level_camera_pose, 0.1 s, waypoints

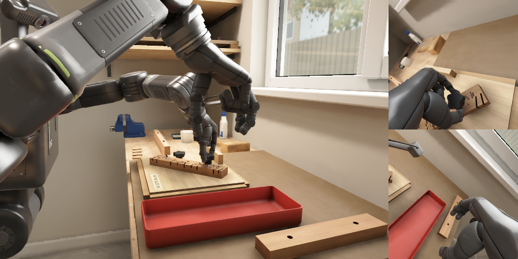R 45 78 440, 0 100 0, 94 0 35, 66, tips 15 6 124, 24 88 126, 6 87 125, -10 40 66, -21 39 60. L 40 218 749, 0 100 0, -44 0 -90, 22, tips 16 -20 124, 15 -71 125, 7 -45 63, -10 -43 56, -22 -41 51. Base. Camera 332, 0 18 98, 100 0 0
R511519360500600500594500535066t500500500i500500500m500500500r500500500l500500500 L510554437500600500456500410022t500500500i500500500m500500500r500500500l500500500 B500500500

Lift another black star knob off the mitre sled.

R511519360500600500594500535067i500499500r500500499l500500499 L510554437500600500458500409007t501486498i502512497r499500500l501502502
